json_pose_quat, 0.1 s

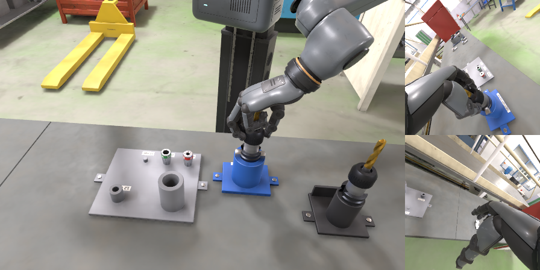R 560 -230 343, 0 0 -100, 100 0 0, 96, tips 17 -13 122, 29 106 124, 6 107 125, -18 107 121. L 570 288 151, 0 1 -100, -46 89 0, 34, tips 17 -22 123, 26 -72 125, 6 -72 124, -14 -43 56. Base. Camera 1011 411 519, -66 -37 -65, -50 87 2
{"right": {"position": [0.560, -0.230, 0.343], "rotation": [0.000, 0.707, 0.707, 0.000], "gripper": 0.096, "thumb": [0.017, -0.013, 0.122], "index": [0.029, 0.106, 0.124], "middle": [0.006, 0.107, 0.125], "ring": [-0.018, 0.107, 0.121]}, "left": {"position": [0.570, 0.288, 0.151], "rotation": [0.002, -0.235, 0.972, 0.003], "gripper": 0.034, "thumb": [0.017, -0.022, 0.123], "index": [0.026, -0.072, 0.125], "middle": [0.006, -0.072, 0.124], "ring": [-0.014, -0.043, 0.056]}, "base": [0.000, 0.000, 0.000]}

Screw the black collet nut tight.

{"right": {"position": [0.560, -0.231, 0.343]}, "left": {"position": [0.570, 0.287, 0.151], "rotation": [-0.002, -0.006, 1.000, 0.002], "gripper": 0.019, "thumb": [0.018, -0.041, 0.119], "index": [0.025, -0.062, 0.123], "middle": [0.006, -0.062, 0.122], "ring": [-0.013, -0.042, 0.057]}}
